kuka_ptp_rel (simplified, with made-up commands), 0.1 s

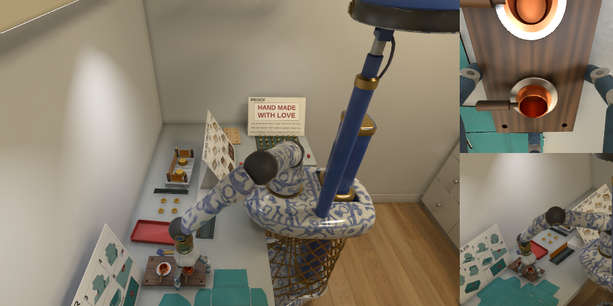R joints -64 58 -37 96 46 46 126, 435 299 23, -5 -2 -100, -52 -86 4, 121, tips 0 -75 147, 59 33 148, -57 29 148. Torso joints 578. Base. Camera 308 827 993, -1 -78 -62, -100 1 1

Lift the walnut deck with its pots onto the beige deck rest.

PTP_REL {A1 0.14, A2 0.16, A3 0.10, A4 -0.15, A5 0.10, A6 0.14, A7 0.13}
GRIP(106.4)
SET_thumb({thumb_x 0.0, thumb_y -1.9, thumb_z 0.0})
SET_index({index_x 2.5, index_y 2.7, index_z 0.5})
SET_middle({middle_x -0.7, middle_y 1.0, middle_z 0.0})
